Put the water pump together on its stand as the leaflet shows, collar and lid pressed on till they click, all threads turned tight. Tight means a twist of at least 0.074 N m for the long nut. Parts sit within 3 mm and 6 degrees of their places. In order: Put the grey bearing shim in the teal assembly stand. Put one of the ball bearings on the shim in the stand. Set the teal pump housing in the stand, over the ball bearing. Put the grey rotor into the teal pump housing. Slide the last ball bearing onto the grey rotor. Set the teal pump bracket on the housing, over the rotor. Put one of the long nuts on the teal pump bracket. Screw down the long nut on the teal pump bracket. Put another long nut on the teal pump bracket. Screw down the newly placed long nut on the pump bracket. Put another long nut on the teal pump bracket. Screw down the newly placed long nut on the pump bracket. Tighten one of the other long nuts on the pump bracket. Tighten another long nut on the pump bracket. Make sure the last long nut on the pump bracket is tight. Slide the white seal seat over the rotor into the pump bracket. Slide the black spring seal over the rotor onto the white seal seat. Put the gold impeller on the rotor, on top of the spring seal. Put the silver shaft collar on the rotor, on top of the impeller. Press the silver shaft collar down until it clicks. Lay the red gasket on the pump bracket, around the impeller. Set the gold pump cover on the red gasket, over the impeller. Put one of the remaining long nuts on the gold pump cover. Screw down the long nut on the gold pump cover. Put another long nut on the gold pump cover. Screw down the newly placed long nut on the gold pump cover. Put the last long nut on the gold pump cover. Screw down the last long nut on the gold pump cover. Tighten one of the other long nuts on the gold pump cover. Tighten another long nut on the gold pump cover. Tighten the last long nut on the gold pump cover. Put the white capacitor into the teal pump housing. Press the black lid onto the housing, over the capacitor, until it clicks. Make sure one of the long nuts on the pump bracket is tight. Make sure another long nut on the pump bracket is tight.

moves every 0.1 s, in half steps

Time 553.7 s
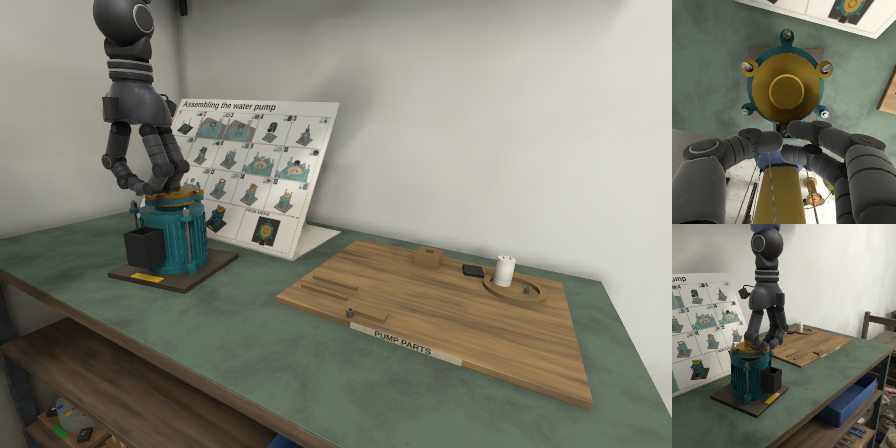C517 R419532386499600500592501460000t500487658i515513660m485507657e513404357

R493502502501598498500m500499500
R495502503501600498500e503528497
R494502505500600500500t500506497
R497502503500570500500t500503499i500497499
R500502500500530500500t500499500i500500499m500501500
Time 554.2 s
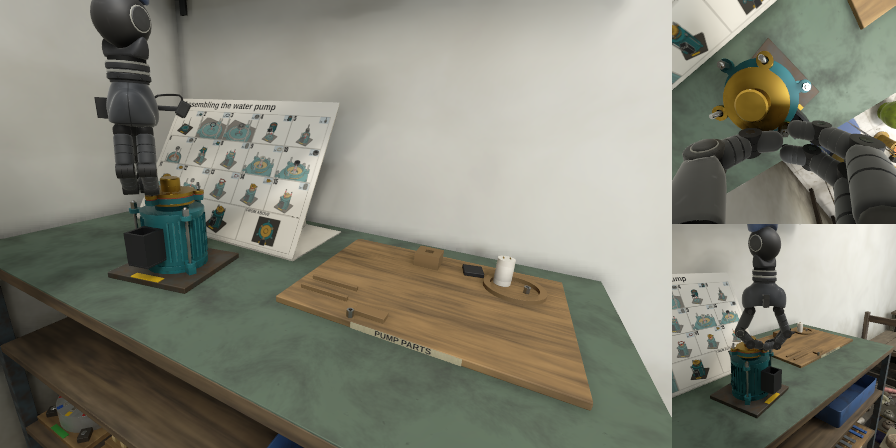C517 R418532388500600500539500408000t500487658i515513660m485506657e513410356

R501500498t500498500i500502500m500502500
R499496498500498500500t500497500i500503500m500503500
R499494496500470500500e500490500
R500496494500434500500i500500501m500502500
R500496494500412500500i500499500
